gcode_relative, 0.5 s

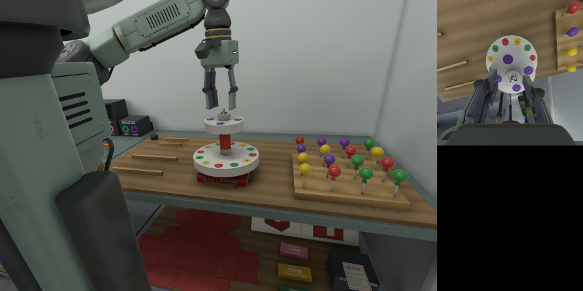R 584 -184 225, 0 0 -100, -42 -91 0, 50. Base. Camera 6 -255 335, 92 14 -38, 12 -99 -6

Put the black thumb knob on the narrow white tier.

G91 G1 X67.2 Y74.9 Z-12.0 A-0.1 B0.2 C19.9 S54.2
